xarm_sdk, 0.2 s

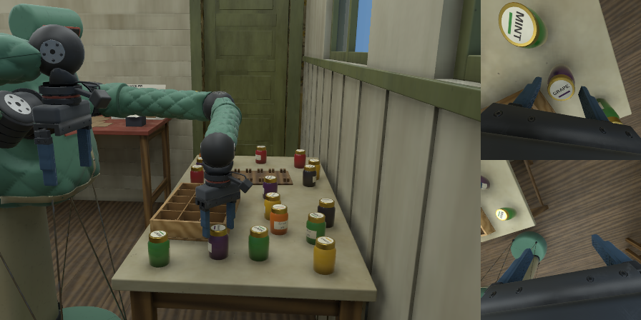R 484 -625 313, 0 0 -100, 0 -100 0, 110. L 704 -332 79, 0 0 -100, -63 -78 0, 70. Base. Camera 893 -1303 526, -13 96 -26, 99 14 0
right.set_servo_cartesian([484.3, -625.4, 313.5, -179.9, 0.2, 0.1])
right.set_gripper_position(850)
left.set_servo_cartesian([704.1, -332.0, 78.9, 179.8, 0.0, -39.0])
left.set_gripper_position(543)
base.move(0.0, 0.0, 0.0)

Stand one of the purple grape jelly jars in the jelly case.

right.set_servo_cartesian([484.0, -625.1, 313.8, -179.9, 0.1, 0.1])
left.set_servo_cartesian([704.1, -332.6, 79.1, 179.8, -0.1, -39.0])
left.set_gripper_position(234)
